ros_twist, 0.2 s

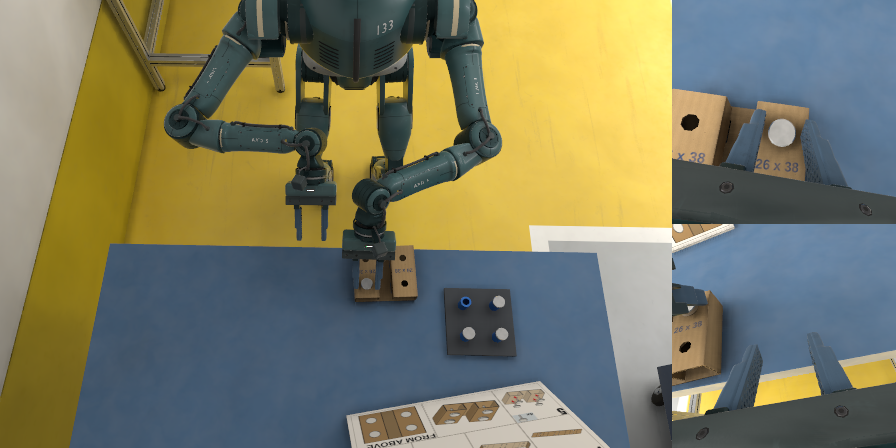R 541 -98 64, 82 0 -58, 0 -100 -1, 45. L 650 28 57, 65 -1 -76, -3 -100 -1, 36. Base. Camera 956 -18 1162, -37 -2 -93, -2 100 -2

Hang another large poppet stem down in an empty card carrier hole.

right_twist: {linear: {x: 0.000, y: 0.000, z: 0.000}, angular: {x: 0.00, y: 0.00, z: 0.00}}
right_gripper: {position: 0.045}
left_twist: {linear: {x: 0.000, y: 0.000, z: 0.015}, angular: {x: 0.00, y: 0.00, z: 0.00}}
left_gripper: {position: 0.036}
cmd_vel: {linear: {x: 0.000, y: 0.000}, angular: {z: 0.00}}
